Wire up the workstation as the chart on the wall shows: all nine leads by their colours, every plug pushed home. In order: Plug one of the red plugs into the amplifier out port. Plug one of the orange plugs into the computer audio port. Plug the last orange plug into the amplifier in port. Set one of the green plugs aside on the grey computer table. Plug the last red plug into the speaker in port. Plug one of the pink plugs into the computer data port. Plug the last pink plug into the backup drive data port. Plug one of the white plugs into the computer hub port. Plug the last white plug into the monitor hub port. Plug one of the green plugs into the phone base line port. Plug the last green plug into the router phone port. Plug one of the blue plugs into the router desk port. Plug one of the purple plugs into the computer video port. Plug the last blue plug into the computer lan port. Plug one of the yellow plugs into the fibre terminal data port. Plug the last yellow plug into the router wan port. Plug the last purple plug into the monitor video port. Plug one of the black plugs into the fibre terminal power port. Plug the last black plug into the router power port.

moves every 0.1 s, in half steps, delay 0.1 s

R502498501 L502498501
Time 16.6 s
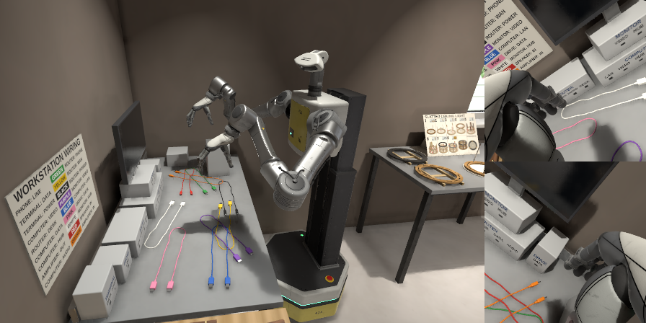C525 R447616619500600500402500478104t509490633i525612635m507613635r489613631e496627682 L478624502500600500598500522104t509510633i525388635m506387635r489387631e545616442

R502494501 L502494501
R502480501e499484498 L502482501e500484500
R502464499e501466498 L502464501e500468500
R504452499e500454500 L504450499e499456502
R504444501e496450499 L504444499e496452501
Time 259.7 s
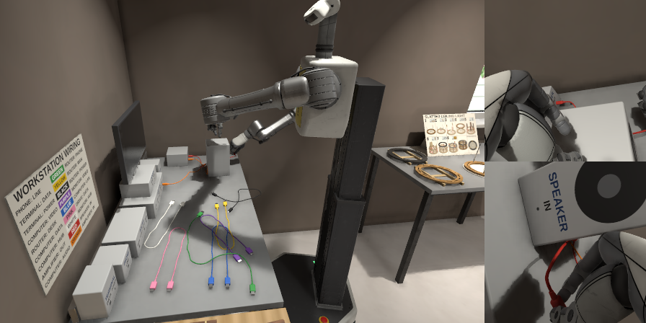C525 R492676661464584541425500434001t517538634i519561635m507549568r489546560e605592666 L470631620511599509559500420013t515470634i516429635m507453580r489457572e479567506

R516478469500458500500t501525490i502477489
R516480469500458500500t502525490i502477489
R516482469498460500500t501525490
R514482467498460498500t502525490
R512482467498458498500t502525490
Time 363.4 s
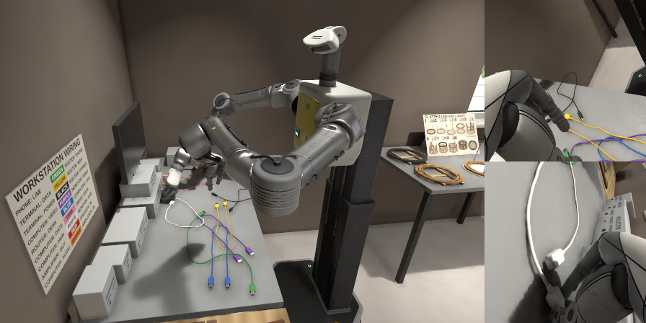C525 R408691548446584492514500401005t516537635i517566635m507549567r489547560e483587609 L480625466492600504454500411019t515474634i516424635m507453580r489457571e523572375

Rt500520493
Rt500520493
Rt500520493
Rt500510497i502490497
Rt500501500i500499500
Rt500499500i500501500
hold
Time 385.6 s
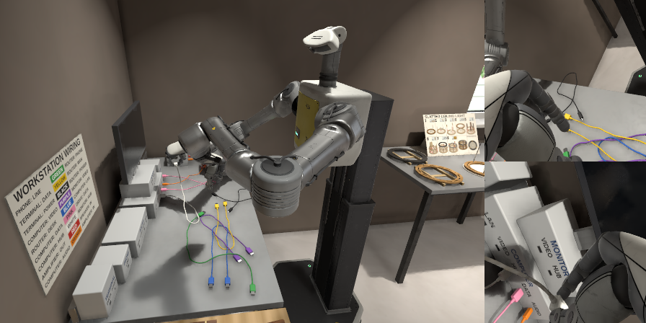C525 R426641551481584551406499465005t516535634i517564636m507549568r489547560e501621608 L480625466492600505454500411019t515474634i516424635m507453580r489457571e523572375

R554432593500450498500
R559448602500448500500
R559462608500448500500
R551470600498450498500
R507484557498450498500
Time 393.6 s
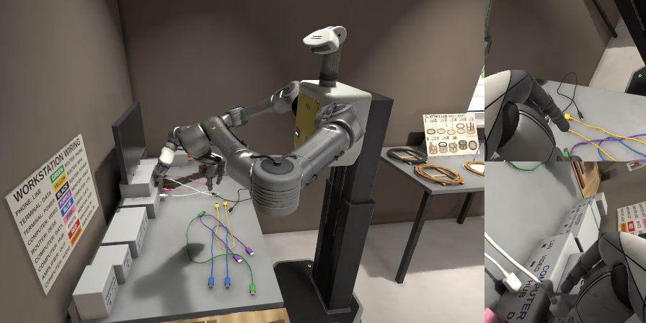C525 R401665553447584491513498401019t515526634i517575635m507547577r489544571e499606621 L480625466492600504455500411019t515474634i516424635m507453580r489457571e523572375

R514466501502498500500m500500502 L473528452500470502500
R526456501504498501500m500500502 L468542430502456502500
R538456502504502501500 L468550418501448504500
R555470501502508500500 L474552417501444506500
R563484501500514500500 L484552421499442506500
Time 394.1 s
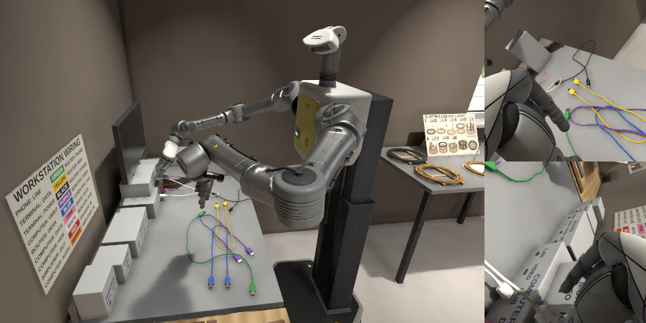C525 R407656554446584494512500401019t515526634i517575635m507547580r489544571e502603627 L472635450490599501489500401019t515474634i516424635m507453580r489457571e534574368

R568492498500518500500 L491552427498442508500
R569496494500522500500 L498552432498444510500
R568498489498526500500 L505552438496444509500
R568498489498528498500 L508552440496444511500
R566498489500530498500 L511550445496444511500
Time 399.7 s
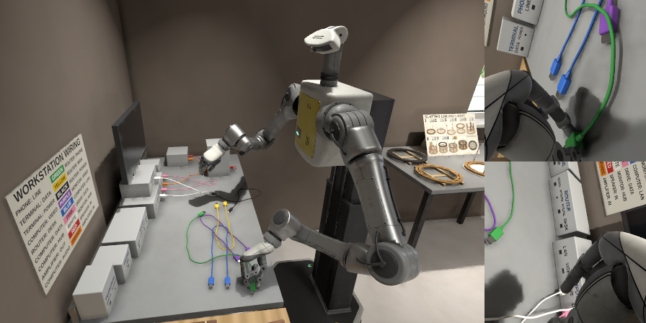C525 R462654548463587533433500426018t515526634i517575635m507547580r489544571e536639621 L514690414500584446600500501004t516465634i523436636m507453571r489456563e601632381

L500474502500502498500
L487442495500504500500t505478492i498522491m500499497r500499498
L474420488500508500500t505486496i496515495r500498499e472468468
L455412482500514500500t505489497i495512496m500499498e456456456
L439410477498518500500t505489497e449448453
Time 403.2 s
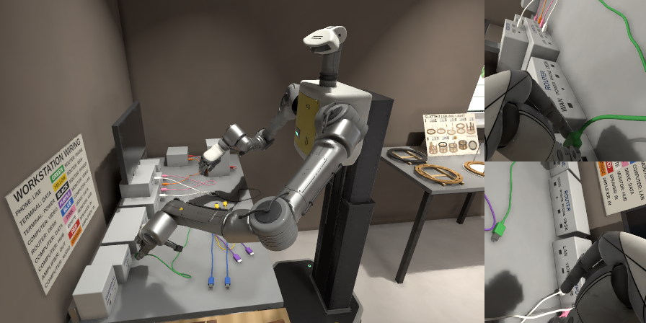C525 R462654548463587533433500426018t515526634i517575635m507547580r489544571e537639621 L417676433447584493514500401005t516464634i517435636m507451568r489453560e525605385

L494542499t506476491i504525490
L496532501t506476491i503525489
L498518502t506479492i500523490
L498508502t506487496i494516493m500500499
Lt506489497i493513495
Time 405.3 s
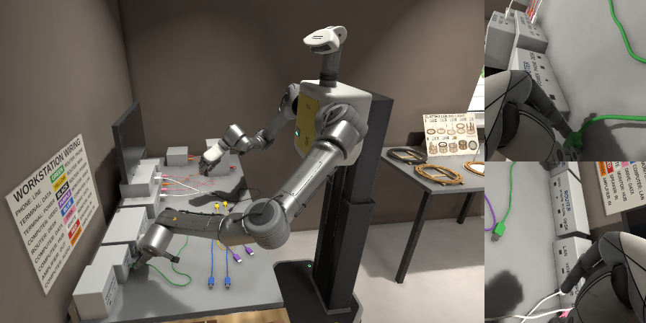C525 R462654548463587533433500426018t515526634i517575635m507547580r489544571e537639621 L413686432446584493514500401006t516465634i517435636m507451567r489453560e521611392

L496498499t506488496
L498498500t506488496
Lt506487496i502513495m500500501
Lt506485495i502516494
Lt507482494i503518493
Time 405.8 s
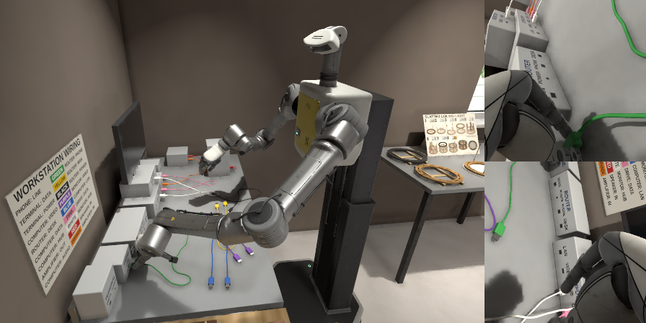C525 R462654548463587533433500426018t515526634i517575635m507547580r489544571e537639621 L412686432446584493514500401005t516465634i517435635m507451568r489453560e520611394

Lt507476491i504524490
Lt508464484i507535482
L498498500t509459479i509540477
L494498499
L490496498i509541477
L488496498i509541476
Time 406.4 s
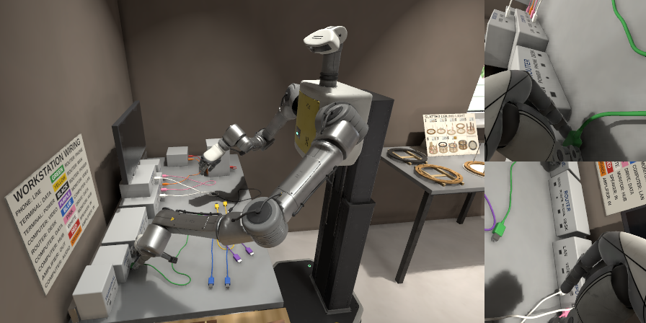C525 R462653548463587533433500426018t515526634i517575635m507547580r489544571e537639621 L412686432446584493514500401004t516463633i517435635m507451568r489453560e519611395

L486498499
L484498499
L482498498
hold
Lt505460479i509542476
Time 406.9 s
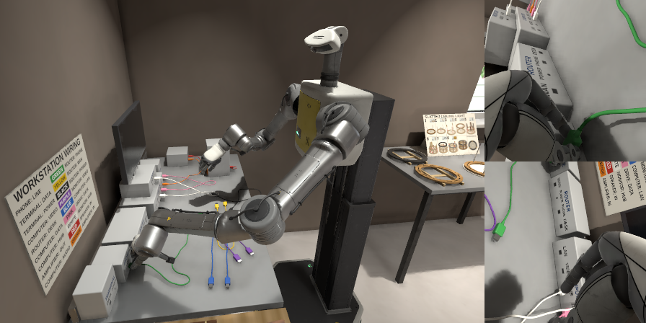C525 R462653548463587533433500426018t515526634i517575635m507547580r489544571e537639621 L409686432446584493514500401003t516463633i517435635m507451568r489453560e517611397

L498496500t505460479e496494501
L504496501t505460479e499494496
L506498501t505460479
L508498502t505460479
Lt505460479
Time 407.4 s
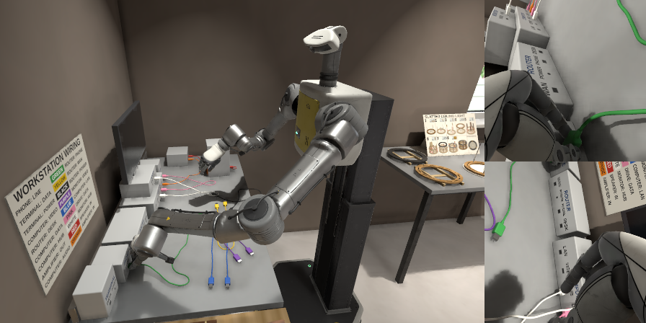C525 R461654548463587533433500426018t515526634i517575635m507547580r489544571e537639621 L410686432446584493514500401004t516463633i517435635m507451568r489453560e518610396

Lt505460479
Lt505460479
Lt505460479
Rt500501500i499500501 Lt503469486i506533484
Rt500503499i499500500 Lt501489496i502512496
Rt501511498i501491498m500500498r500500498 Lt500501500i499500500
Rt500502500i500497500m500501500r500500501 Li499499500
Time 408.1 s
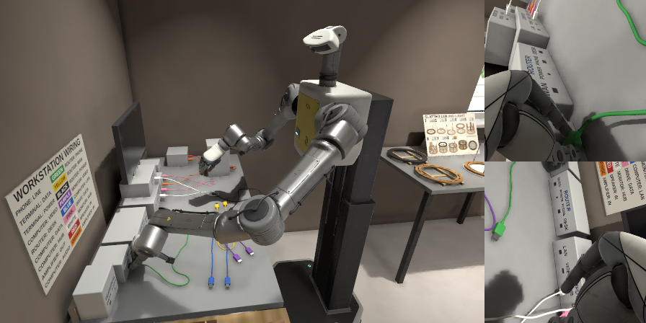C525 R462654548463587533433500426016t515528634i516575635m507547580r489544571e537639621 L410686432446584493514500401005t516464634i517434636m507451568r489453560e518610395

Rt500497501i500501501m500500501r500500501
Lt500500499i500500499
Lt500502499i500498499
Lt499507500i500494500m500501503r500501503
Lt499509501i500491500m500502505r500501506
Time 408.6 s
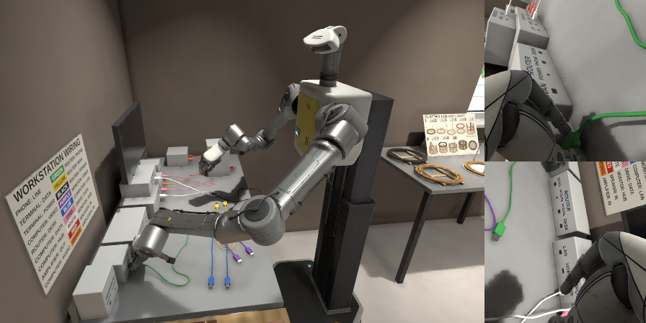C525 R462654548463587533433500426016t515528634i517574636m507547580r489544572e537639621 L410686432446584492514500401009t516467633i516431635m507452568r489453560e519610395

Lt499506501i500494500m500501508r500501506
Li500498500m500501508r500501506
Li500501500m499500506r500502505
hold
Lm500499502r500501502
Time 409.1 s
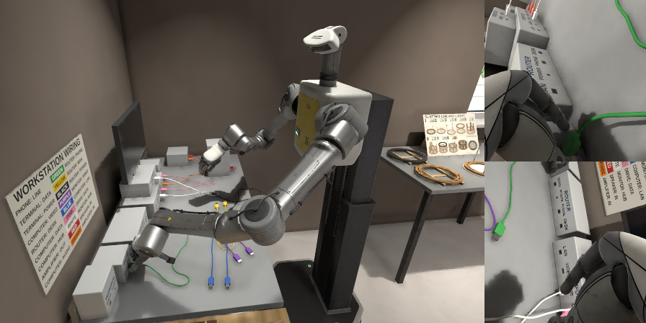C525 R462654548463587533433500426017t515528634i517574636m507547580r489544572e537639621 L410686432446584492514500401019t515474634i516424635m507454579r489456570e519610395

L504494501
R500498500500502500500 L508482502
R498498498500504500500 L516466503
R497498495500504500500 L531440500501504496500
R495498495500504500500 L547420500502510492500
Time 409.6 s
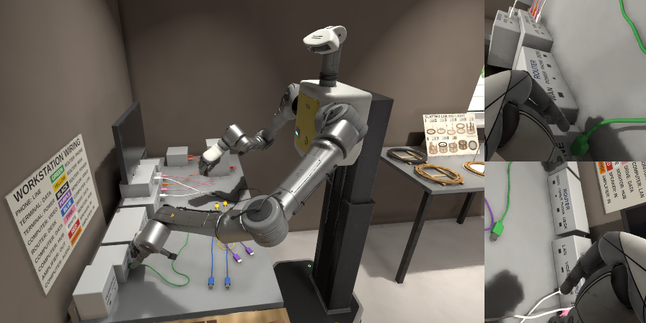C525 R461654548464587534432500427017t515528634i517574636m507547580r489544572e536639620 L413681432446584493513500401019t515474634i517424635m507453580r489457571e520609392

R495498497500506500500 L564410497503518486500e524442444
R495498497500506500500 L583414495502524480500
R495498497500506502500 L600434492501528476500
R495498497500506502500 L614458493499532473500
R496498497500506500500 L620480492497534473500e529468467
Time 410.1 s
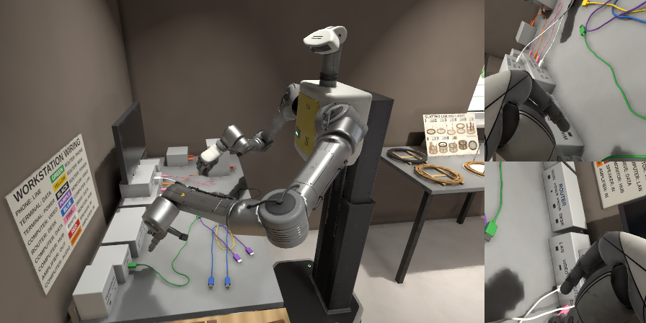C525 R459654547465587536428499431017t515528634i517574636m507547580r489544572e534641616 L438661431461592503491499400019t515474634i516425635m507453580r489457571e531593374

R496498497500506500500 L622490493496534471500e524470474
R495498497500506500500 L624496495496534471500e525478479
R494498499500506500500 L622498495495532474500e524480481
R496500499 L613498495495528476500
R498498498500504500500 L603498497494522480500
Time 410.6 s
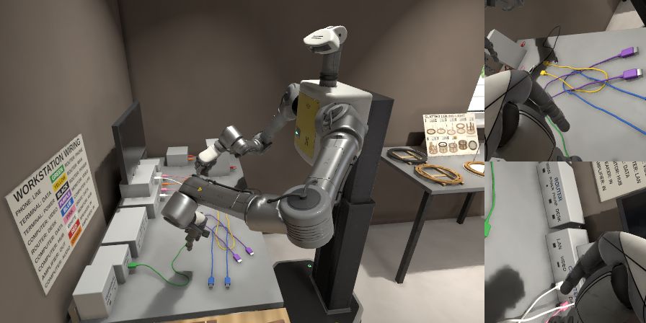C525 R457654546468587537424500435017t515528634i517574636m507547580r489544572e532642613 L471660429484599506462500407019t515474634i516425635m507453580r489457571e540585366

R498498498500504500500 L584500497495516485500
L562500498496512489500
L533498501
L512498500
hold
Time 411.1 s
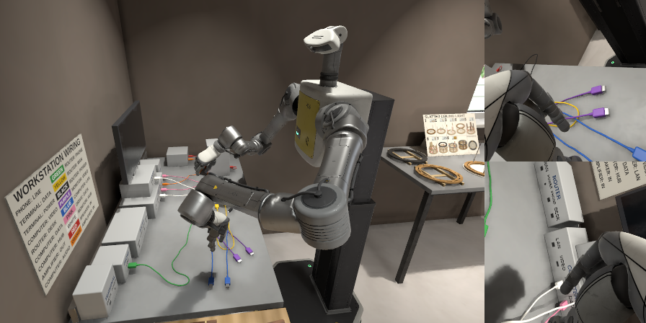C525 R457653545468587538423500436017t515528634i517574636m507547580r489544572e532642612 L485660429491600504454500411019t515474634i516425635m507453580r489457571e545583364

hold
L502498502 B500501500
R502498502 B500508500
B500522500
B500536500
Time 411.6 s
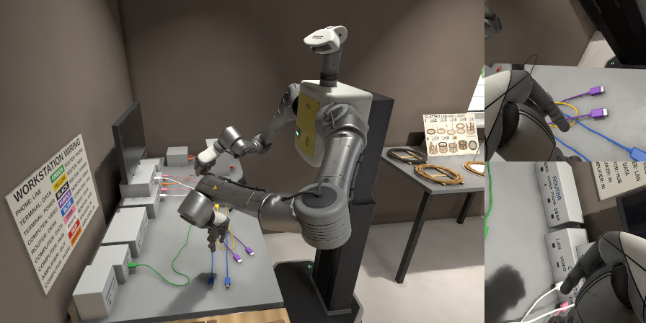C525 R457654543468587537423500436017t515528634i517574636m507547580r489544572e532642608 L485659426492600503454499411019t515474634i516425635m507453580r489457571e546583359

R502496488502502500500 B500547499
B500554499
B500556499
B500552500
B500543500
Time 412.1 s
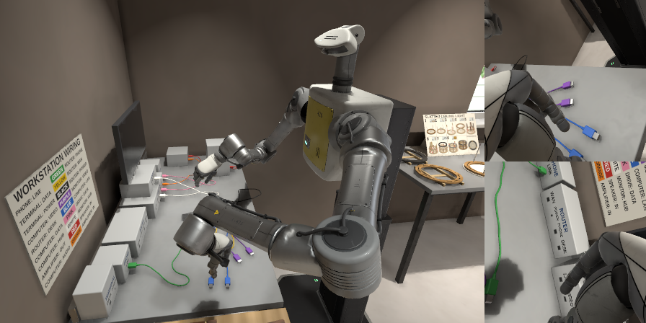C525 R461653516469587539422500437017t515528634i517574636m507547580r489544572e535643585 L489660399492600504454500411019t515474634i516425635m507453580r489457571e548583337

B500531500
B500517500
hold
hold
hold
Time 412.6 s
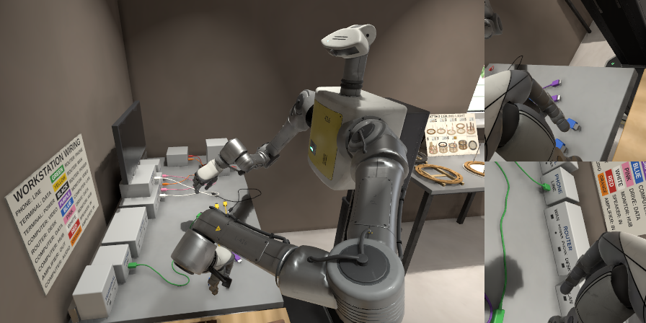C525 R462654505469587538422500437017t515528634i517574636m507547580r489544572e537642572 L490660388492600504454500411019t515474634i516425635m507453580r489457571e550583323

hold
hold
hold
hold
hold
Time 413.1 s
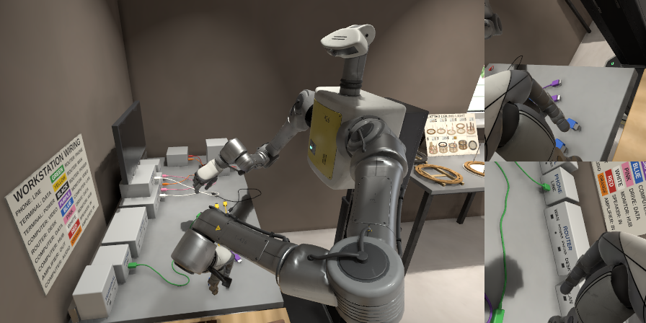C525 R462653505469587538423500437017t515528634i517574636m507547580r489544572e537643571 L490660388492600504454500411019t515474634i516425635m507453580r489457571e550583323

R491502502500512500500
R480508498498524500500
R473516490498536500500
R474524489500544500500
R478530489500548500500
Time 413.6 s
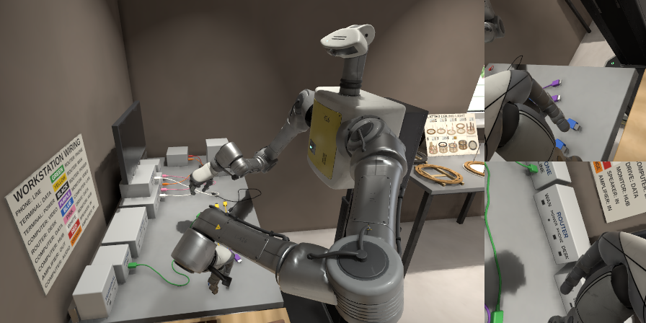C525 R457657504480588544409500458017t515528634i517574636m507547580r489544572e534647560 L490660388492600504454500411019t515474634i516425635m507453580r489457571e550583323

R484532491500548502500
R487534493500548502500
R489536496500548500500
R488536498500548500500e486504438
R489538496500546502500e485502442
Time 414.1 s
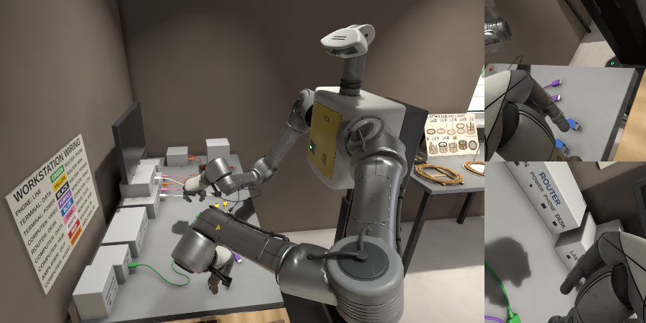C525 R454667502502588547400501503017t515528634i517574636m507547580r489544572e531650541 L490660388492600504454500411019t515474634i516425635m507453580r489457571e550583323

R488538498500544502500e487500444
R490536498500538500500
R490532498500530500500
R494528499500522502500
R498514500500512502500
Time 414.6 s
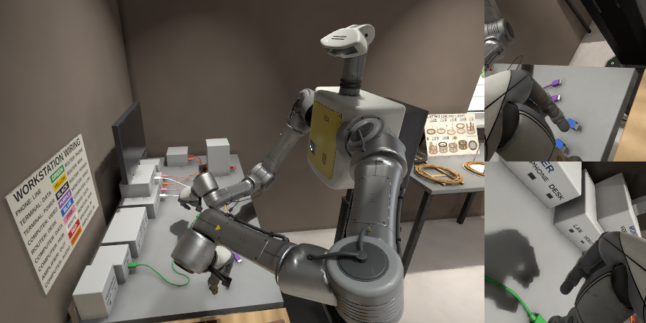C525 R451676501516588544406501533017t515528634i517574636m507547580r489544572e529650530 L490660388492600504454500411019t515474634i516425635m507453580r489457571e550583323

hold
R502498502
hold
hold
hold
R497526505
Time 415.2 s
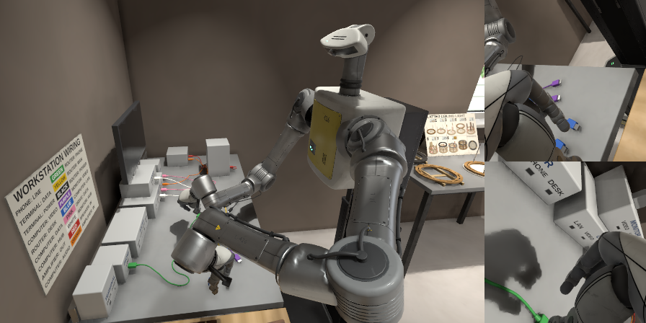C525 R451678501517588544407500536017t515528634i517574636m507547580r489544572e529650528 L490660388492600504454500411019t515474634i516425635m507453580r489457571e550583323

R492550509
R492554509
R497544505
R501532504498498502500
R505522507
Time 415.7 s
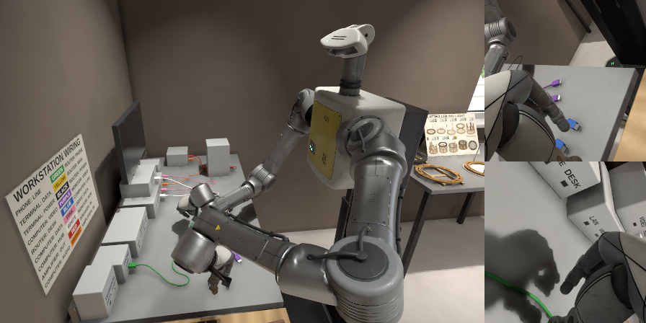C525 R449688502518588544407500536017t515528634i517574636m507547580r489544572e531651528 L490660388492600504454500411019t515474634i516425635m507453580r489457571e550583323

R513512517
R523502525
R528502530
R524502531
R517502528e507502524
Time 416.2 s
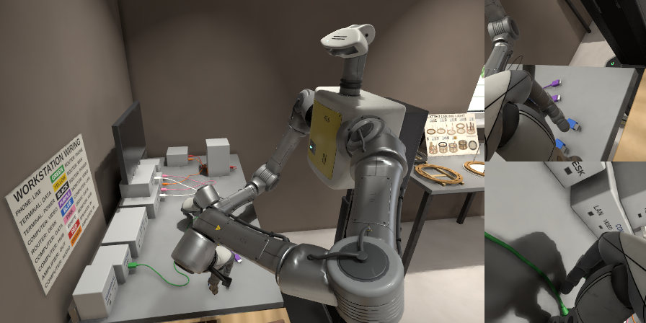C525 R453691506516589543406500535017t515528634i516574636m507547580r489544572e536653533 L490660388492600504454500411019t515474634i516425635m507453580r489457571e550583323

R512502521
hold
hold
R503502505i499500500
Rt500499500
hold
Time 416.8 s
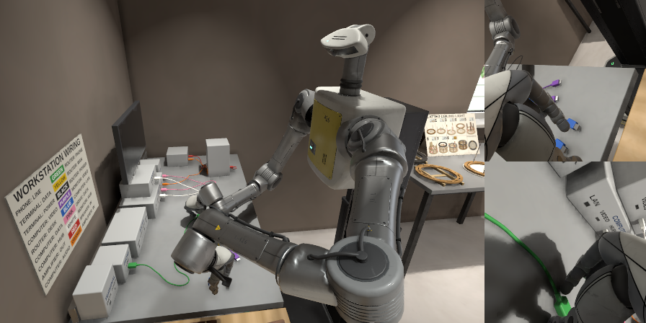C525 R455691510516589543406500535017t515528634i516574636m507547580r489544572e537654537 L490660388492600504454500411019t515474634i516425635m507453580r489457571e550583323

hold
R501502506500514498500
R498502510500526498500
R498502510500530500500
R498502510500526500500i500502500
R500502508500516500500
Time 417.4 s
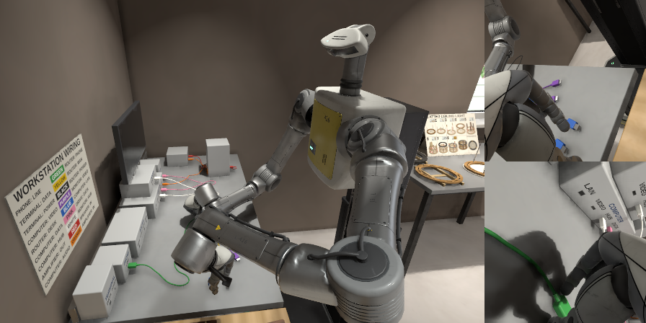C525 R455691511523589540413500549017t515527634i516573635m507547580r489544572e535653532 L490660388492600504454500411019t515474634i516425635m507453580r489457571e550583323

hold
Ri500503500
hold
R501500504t500502500i500501501
R501500504500504498500t501505500i500498501
R501500506500508500500i500497501
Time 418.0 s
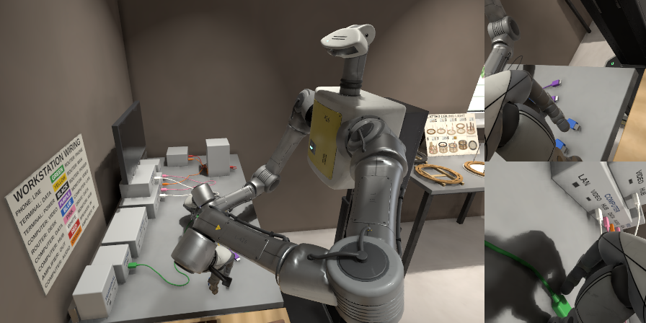C525 R455691512526589539417500555016t515528634i516573635m507547580r489544572e534653529 L490660388492600504454500411019t515474634i516425635m507453580r489457571e550583323

R501502504500506500500t501505500i500495500
Rt501504500i501494500
Rt501504500i501494500
Rt501504500i501493500
R504502503t501504500i501492499
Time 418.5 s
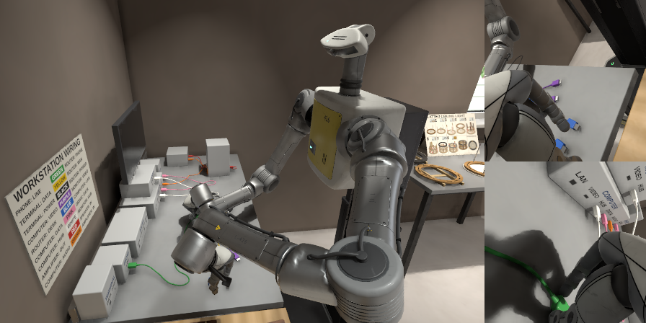C525 R455691512527588538419500558008t516534634i516570636m507547580r489544572e533653529 L490660388492600504454500411019t515474634i516425635m507453580r489457571e550583323

Rt500500499i501494499
Rt501509497i502487496m500500499r500500499
Rt502519493i504478492m500500497r500500497
Rt503526490i505472488m500500496
Rt503525491r500500497
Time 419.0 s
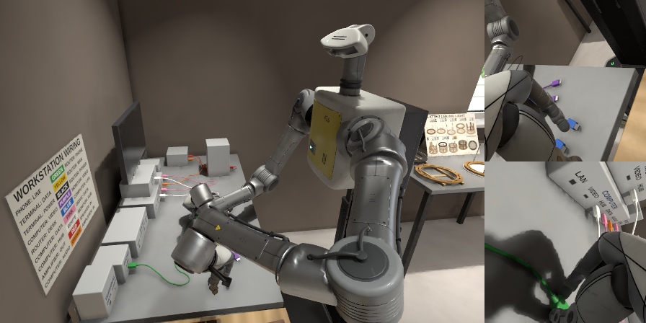C525 R455691512527588538419500558004t516536634i517566636m507547579r489544570e533653529 L490660388492600504454500411019t515474634i516425635m507453580r489457571e550583323

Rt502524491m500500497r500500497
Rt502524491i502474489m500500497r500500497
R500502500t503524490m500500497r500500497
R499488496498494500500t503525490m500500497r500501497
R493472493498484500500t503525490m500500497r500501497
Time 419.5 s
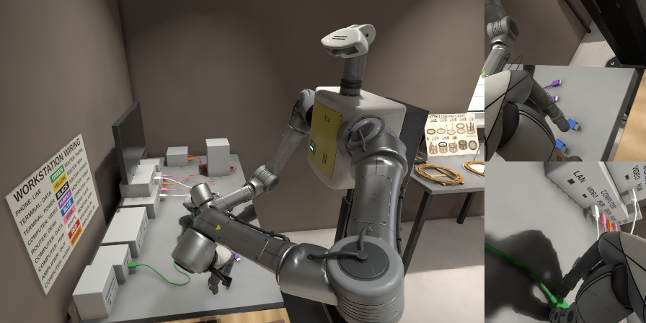C525 R455691512527588538418500558003t516537634i520566636m507547573r489544565e533653529 L490660388492600504454500411019t515474634i516425635m507453580r489457571e550583323

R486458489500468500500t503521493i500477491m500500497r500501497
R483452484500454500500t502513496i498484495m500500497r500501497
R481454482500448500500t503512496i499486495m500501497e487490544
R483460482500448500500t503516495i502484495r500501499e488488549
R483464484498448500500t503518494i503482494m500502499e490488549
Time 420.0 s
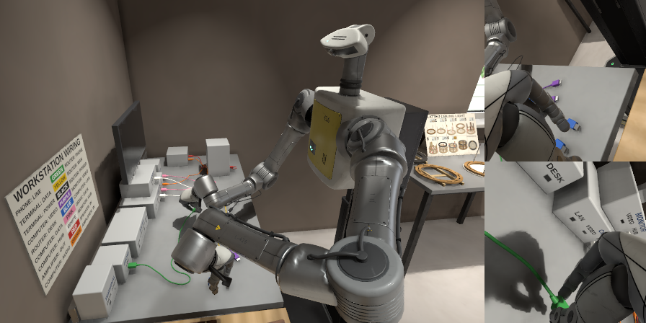C525 R450681508513588545404500529004t516536634i517566636m507547569r489545561e532651536 L490660388492600504454500411019t515474634i516425635m507453580r489457571e550583323

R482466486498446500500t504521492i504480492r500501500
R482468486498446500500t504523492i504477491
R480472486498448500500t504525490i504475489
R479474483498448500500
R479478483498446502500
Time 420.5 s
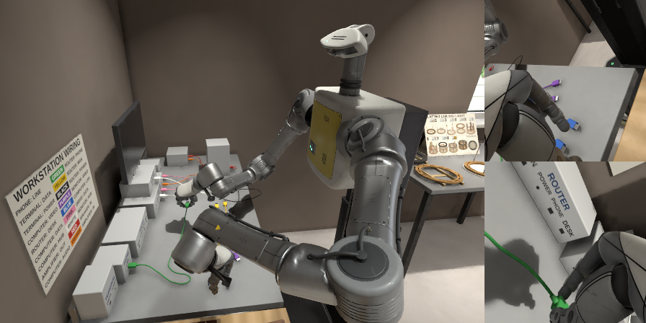C525 R444672503491588546402500479005t516536634i517565636m507549568r489547560e529648549 L490660388492600504454500411019t515474634i516425635m507453580r489457571e550583323

R477482485498446502500i504476490
R477484485498448500500e475464554
R475484485498448500500
R473488484498446500500
R473492482496446499500
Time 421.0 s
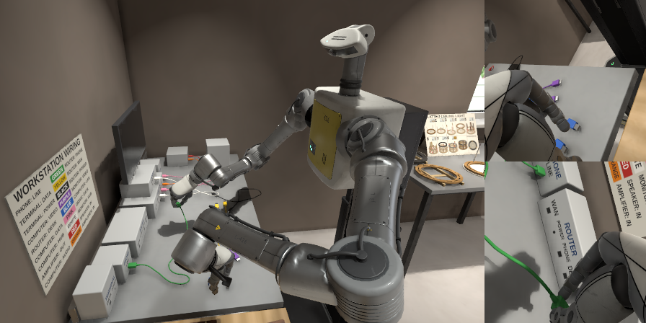C525 R436668498469588537424501435005t516536634i517565635m507549568r489547560e524639563 L490660388492600504454500411019t515474634i516425635m507453580r489457571e550583323

R471494482496446499500
R469496481498446500500
R467496481498446500500
R465496481496446499500
R463498480496448499500
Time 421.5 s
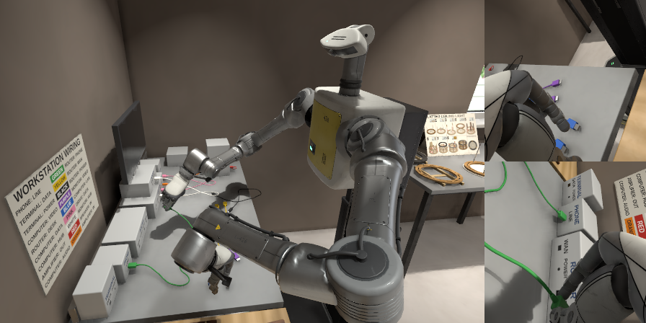C525 R428667491456588517466501406005t516536634i517565635m507549568r489547560e514625573 L490660388492600504454500411019t515474634i516425635m507453580r489457571e550583323

R463500480498452500500
R463500480498456500500
R471504484498464500500
R478506487498474500500
R489504494498486500500
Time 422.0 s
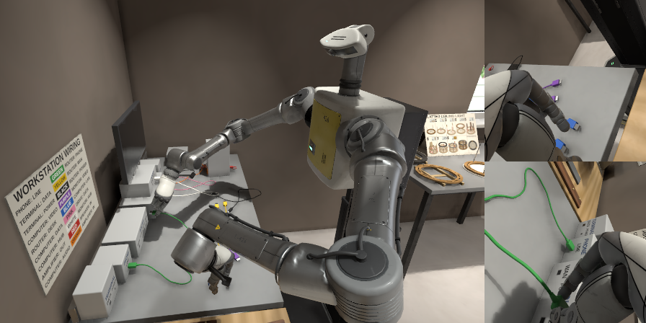C525 R418668484453588497508501400005t516536634i517565635m507549568r489547560e499608571 L490660388492600504454500411019t515474634i516425635m507453580r489457571e550583323

R498500500t504523491i503479492
Rt504520493i503482494
Rt504513496i502489497m500500499r500500499
Rt504512497
Rt503512496
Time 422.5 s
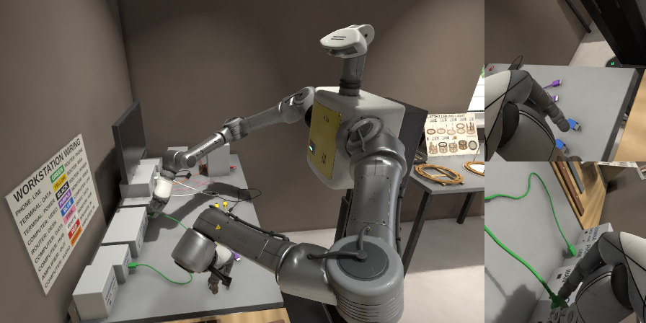C525 R416669483453588493514500401005t516536634i517566636m507549568r489547560e497607570 L490660388492600504454500411019t515474634i516425635m507453580r489457571e550583323

R502502500t504513496
R498522500498500500500t504513496m500500501
R496544501496498499500t504513496
R494554499494498501500t504512496
R494552499494498501500t504514496i501487496r500500501
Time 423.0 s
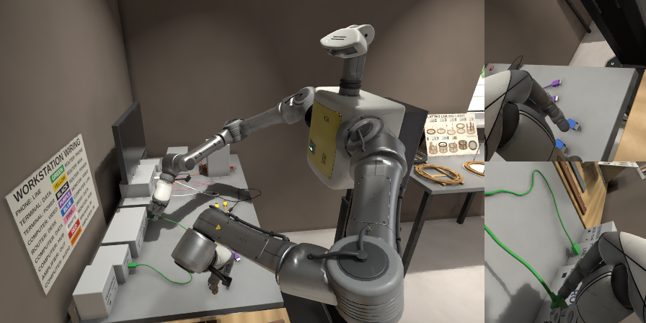C525 R416674483454588492515498401005t516536634i517566636m507549567r489547560e497609567 L490660388492600504454500411019t515474634i516425635m507453580r489457571e550583323

R496544501t504514496
R496532501498500502500t504516495i502484495
R498520500t504514496i502487496
R498508502t504512496i502488496
R500502500500500500500t504512496
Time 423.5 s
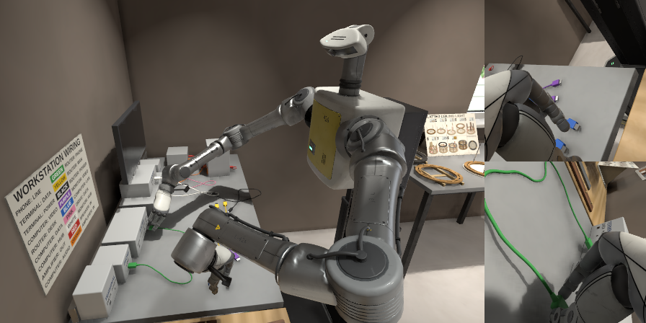C525 R413686483453588488515495401005t516536634i517566636m507549568r489547560e498614562 L490660388492600504454500411019t515474634i516425635m507453580r489457571e550583323

R502498500t504513496
Rt504513497
Rt504513497
R502498500t504513496
R498498502498498502500t504513496
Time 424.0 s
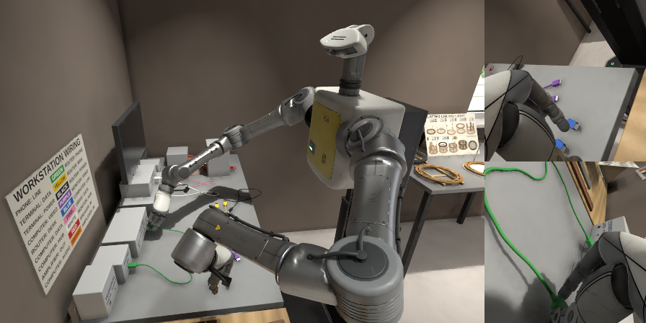C525 R413686483453588488515495401006t516536634i517566636m507549568r489547560e498614562 L490660388492600504454500411019t515474634i516425635m507453580r489457571e550583323

R494498501497496504500t504513496
R494498501497496504500t504513496
R494496501t504513496
R494496501t504513496
R496498501t504513496
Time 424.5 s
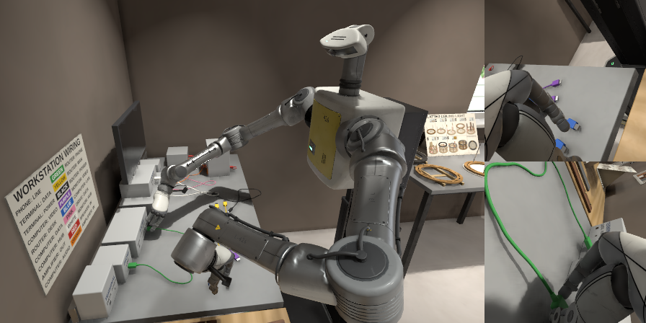C525 R411686482452587485518493402005t516536634i517566636m507549568r489547560e498615560 L490660388492600504454500411019t515474634i516425635m507453580r489457571e550583323

R498498502t505514496i502487496
Rt504516495i502484495
Rt505518494i503482494
Rt505521492i503479492
Rt506527489i505473489
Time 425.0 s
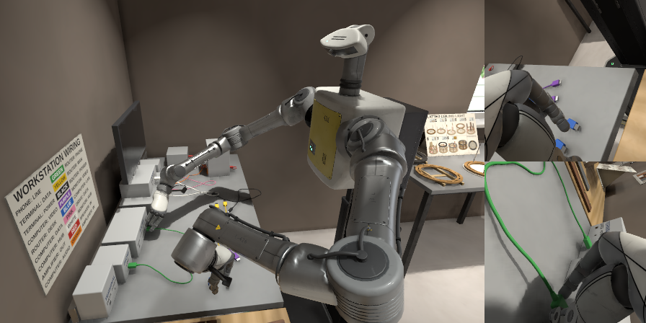C525 R411686482452587485518493402004t516537634i517566636m507549568r489547560e497615559 L490660388492600504454500411019t515474634i516425635m507453580r489457571e550583323

R498498502t507539480i508461480
R496500501t508541478i509459478
R494500501t508541477i509458477
R490498500t507540478
R488498500
R484498499
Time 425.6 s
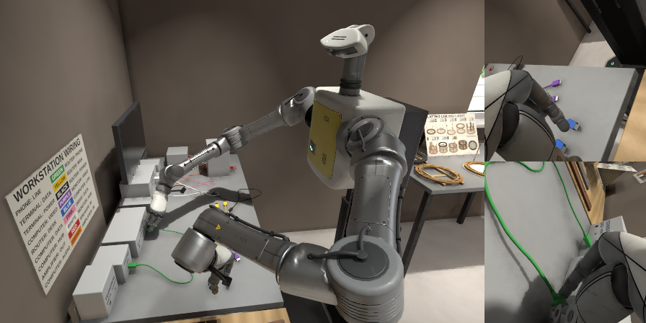C525 R410686482453587485518493402003t517539633i517567636m507549568r489547560e497615558 L490660388492600504454500411019t515474634i516425635m507453580r489457571e550583323

R482498498
R480496498t505539479i509456475
R482496496t505538479
Rt505538479
R495498497t505538479
